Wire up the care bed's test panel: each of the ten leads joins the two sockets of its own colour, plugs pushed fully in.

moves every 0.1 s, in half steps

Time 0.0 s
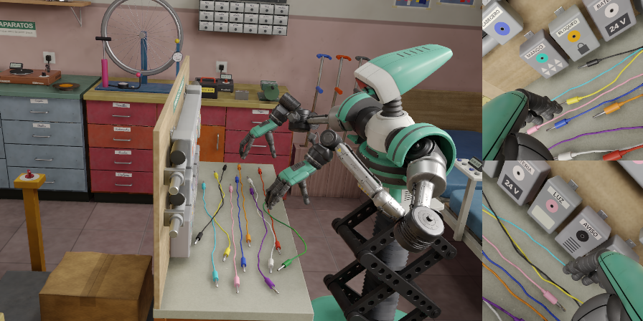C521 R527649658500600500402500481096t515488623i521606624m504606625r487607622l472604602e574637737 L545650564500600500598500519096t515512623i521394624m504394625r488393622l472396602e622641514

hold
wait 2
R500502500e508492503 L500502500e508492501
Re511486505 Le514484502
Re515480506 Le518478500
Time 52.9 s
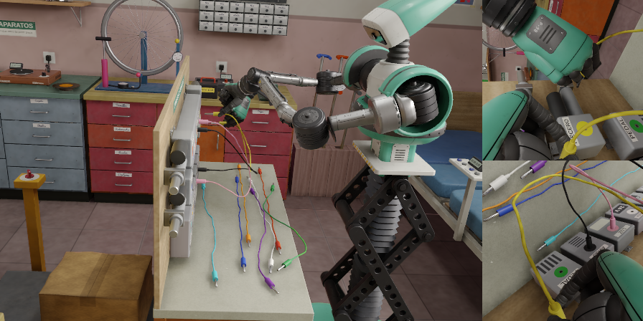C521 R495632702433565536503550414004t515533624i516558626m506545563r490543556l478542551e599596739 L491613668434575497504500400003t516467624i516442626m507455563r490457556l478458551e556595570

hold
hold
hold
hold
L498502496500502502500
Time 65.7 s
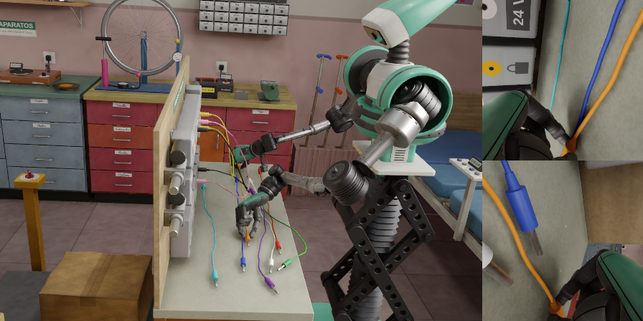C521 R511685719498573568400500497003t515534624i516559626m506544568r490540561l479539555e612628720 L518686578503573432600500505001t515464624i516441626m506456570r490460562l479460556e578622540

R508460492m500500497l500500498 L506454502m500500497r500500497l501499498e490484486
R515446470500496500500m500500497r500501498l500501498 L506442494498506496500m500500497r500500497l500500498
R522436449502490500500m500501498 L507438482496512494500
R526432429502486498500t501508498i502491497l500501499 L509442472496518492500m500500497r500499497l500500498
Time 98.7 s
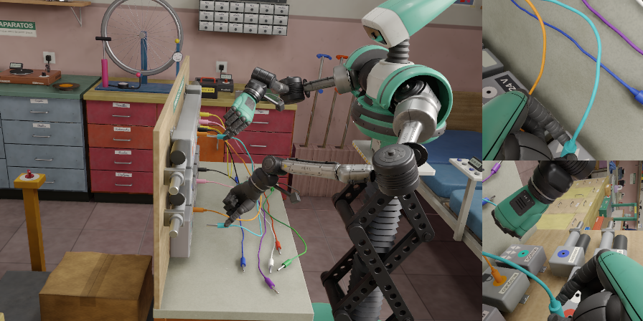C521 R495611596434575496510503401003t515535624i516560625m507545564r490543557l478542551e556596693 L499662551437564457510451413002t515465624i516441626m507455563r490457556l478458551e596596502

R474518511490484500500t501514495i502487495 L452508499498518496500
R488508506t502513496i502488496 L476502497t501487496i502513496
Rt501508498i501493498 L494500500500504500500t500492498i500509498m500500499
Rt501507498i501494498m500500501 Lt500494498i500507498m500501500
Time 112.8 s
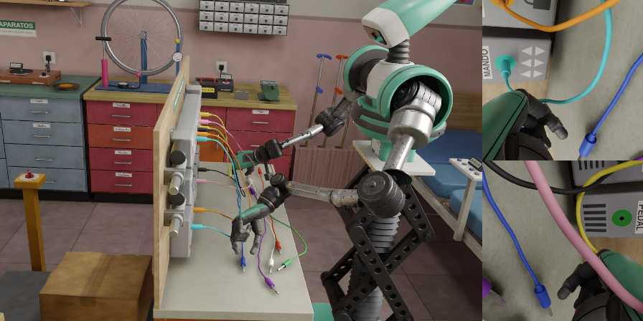C521 R513680687497573569400500496016t515525625i515569625m507543574r490540566l479539560e600630712 L515680544501573432600500501016t515475624i515431625m506456574r490460566l479461559e596619518

hold
hold
R488508498500504500500 L496510500
R476518493500506500500 L494520502500498500500
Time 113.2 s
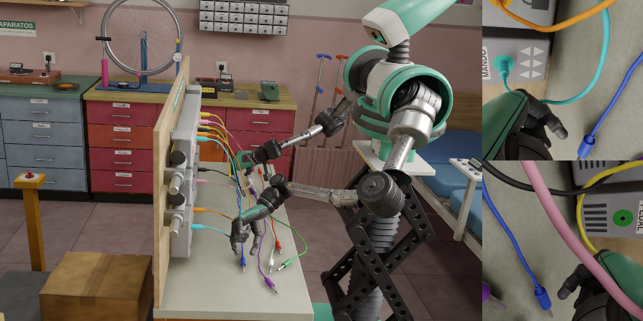C521 R511681687499573569400500498016t515525625i515569625m507543574r490540566l479539560e600630711 L514681545501573432600500501016t515475624i515431625m506456574r490460566l479461559e595620518

R476524493 L492526502
R484524494498502500500t500504500i500499500 L494524502t500499500i500503500e492504510
R492520498t500506500i500496500 L498522500t500497500i500505500
R498518500 L500518500i500505500
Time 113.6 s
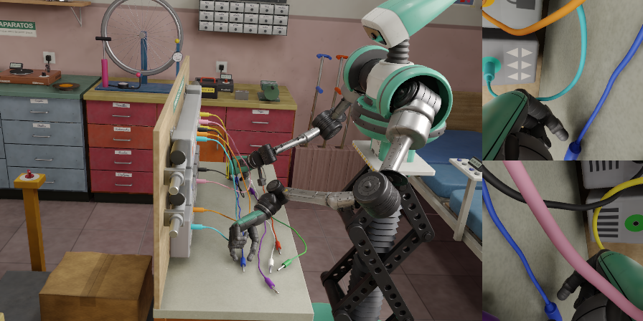C521 R508686686500573568400500500011t515529625i515567625m507543574r490540566l479539560e597632707 L513686545501573432600500502012t515473624i515435625m506456574r490460566l479461559e594621521

R500512500t500505500i500496500 L502512500t499497501i500505500
Rt500505500i500496500 Lt499497500i500505500
Rt500505500i500496500 Lt500496500i500505500
Rt500506500i500495500 Lt501495500i501506500
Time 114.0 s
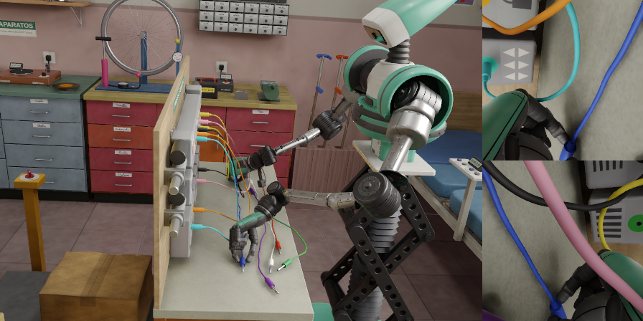C521 R508687686500573568400500499004t514534625i515563626m507543574r490540566l479539560e597632706 L513687545501573432600500502007t515469624i515439626m506456574r490460566l479461559e594621521

R502500500t501506500i501495500 L500500500t500496500i501507500
Rt501504500i501496500 Lt500496500i501508499
Rt501506498i501493498l500500499 Lt500497499i501506498
Rt501512496i502487496m500500497r500500498l500500498 Lt501491498i502511497m500500498r500499498l500500499
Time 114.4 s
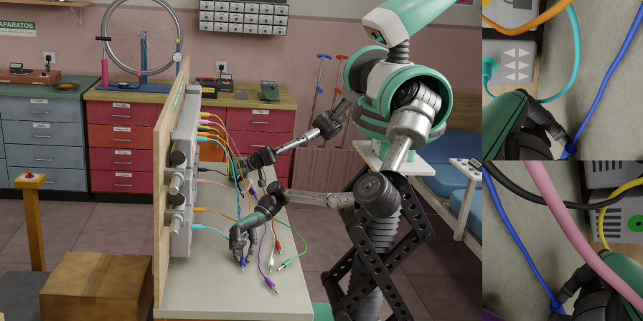C521 R508687686499573568400500499002t515536625i515562626m507543574r490540566l479539559e597632706 L513687545501573432600500502004t515468625i516442626m506456574r490460566l479461559e594621521

R500500500t501515495i502484495r500500497l500500497 Lt501487496i502515495m500500497r500500497l500500497
Rt501511497i502489497m500500497r500500497l501500497 Lt501486496m500500497r500500497
Rt501512497i502488497m500500497r500500497 Lm500500497r500500497l501500497
R500498500t501510497i501490497m500500497r500500497l501501498 L500498500t501484495i503518493m500500497r500500497
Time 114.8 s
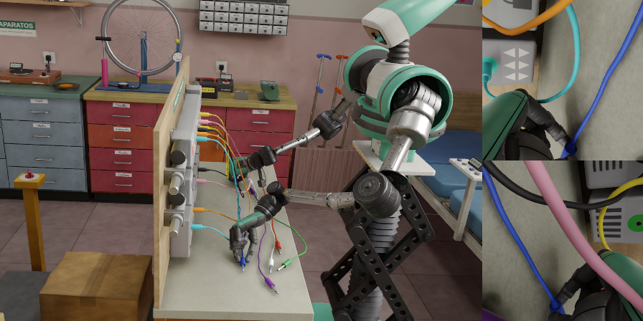C521 R508687686500573568400500499001t514537625i515562626m507543570r490540562l479539556e597632706 L513687545501573432600500502003t515467624i516442626m506456570r490460562l479461556e594621521

R500494500m500500497l500500498 L500494500t502483495i504519493m500500497r500500497l501499498
R506480500m500500497r500500497l500500498 L504484500t502485495i503517494m500500497r500500497l500500498
R516462498m500500497l500500498 L512470502t501490497i501512496m500500497l500500498
R528444495502498500500 L524458503500502500500t501491498i499510497m500500497r500499498l500500498
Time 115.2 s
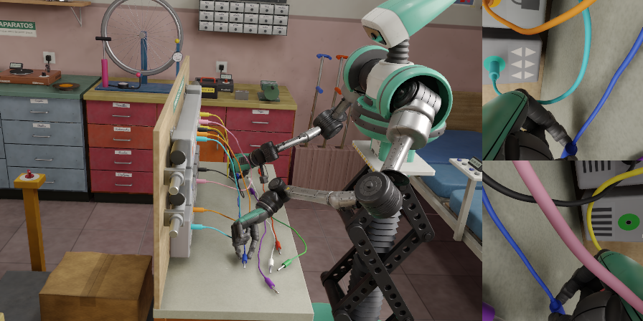C521 R510681685499573568400500499001t514537625i515561626m507543566r490540559l479540553e598631708 L515683545501573432600500502003t515467625i516443626m506456566r490460559l479460553e595621520

R534428491502492498500m500501498r500501499l500501499e511484536 L538448499498508498500m500500497l500499499
R543416481500482498500t502512497i502488497m500501498r500501499l500501499e515476544 L556446492496520498500t501490497i502511496m500499498l500499499
R547408473500474496500t501514496i502487496r500501499l500501499e517472549 L572446484494530496500t501488496i502513495m500499498r500499499l500499499
R549406463500468496500t502515495i503485495m500501498r500501498l500501499 L581448480492536494500t502486496i503514495r500499498l500499499
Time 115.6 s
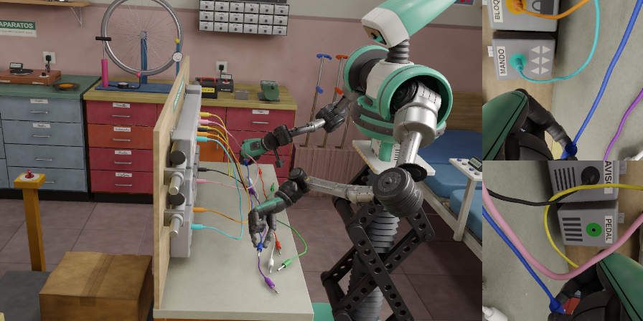C521 R519664681491573567401501485001t515537625i515561626m507545564r490541558l478541552e602627716 L527672543491571430599498486004t514468625i516443626m507455564r490459558l478459552e602613509

R545408455500466496500t502517494i503484494l500501499 L577446478490538494500t502484495i503515494
R538414439500464496500t502518493i503482494r500501499 L563448478492536494500t502483495i503517494r499499499
R526424425500464498500t502519493r499501499 L545450477492534494500t502482494i502519493
R515436410500466498500 L525454477494530494500r500499499
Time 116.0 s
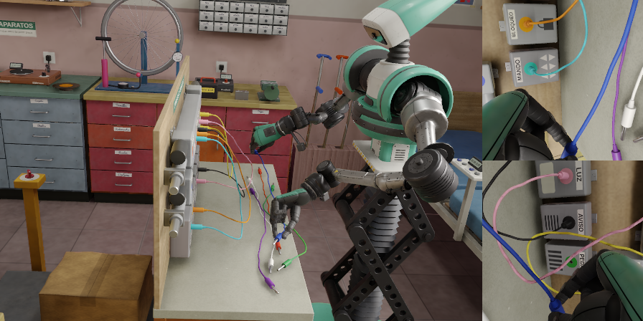C521 R525647667475573563408503460001t515538625i516562626m507545563r490542556l478542551e601624720 L538661539476568430592493461003t515467625i516443626m507455563r490458556l478458551e613596496

R505446402500470498500r500501499 L509458478494526494500r500499499
R499454396502470498500t502515494i502483494 L499462478494524494500t502483495i503517493
R497460396500470500500t501511497i501488497l500500499e446514438 L493464478496522494500t501488497i502512496m500500499l500500499
R497462396500472500500t501509497i501490497l501500500e446508436 L489462478496522494500t501491498i501510497m500501500
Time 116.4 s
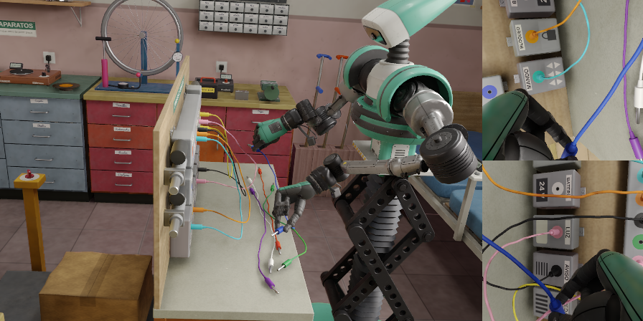C521 R525638646463573557419504442002t515537625i515562626m507545563r490543556l478542551e591628708 L537653534467566433584488446004t514468625i516443626m507455563r490457556l478458551e619582492

R497462396500472500500t501510497i502489497r500500501 L489462480496522494500m500500501r500500501l500500501
R495460394500472500500m500499501 L489462480496522496500
R495462396498472500500 L491464480496522496500i502510496m500500501l501500501
R495462396498472500500t502513496i502488496 L491464478496522494500
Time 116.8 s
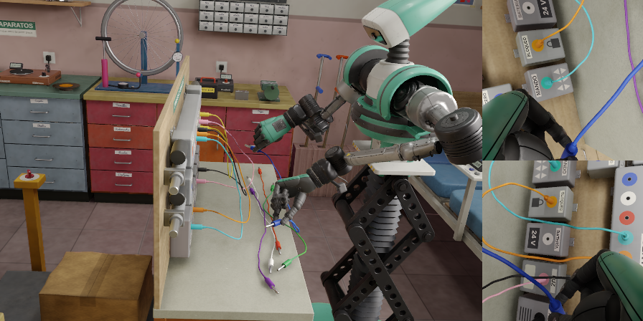C521 R523630623453573549432505427002t515537625i516561626m507544564r490543557l479542551e581628693 L535646530459566437573483434004t514468625i516443626m507455564r490457557l478458552e624570490

R495462396498470500500t502515495i502486495m500501500r499500499 L489464478496522494500
R495462396500470498500t502516495i502485495 L489464480496522494500
R495462396500472498500t502518494i502483494m500501499 L491464480496522496500
R495462396498472500500t502519493i503482494r500501500 L491464478496520496500
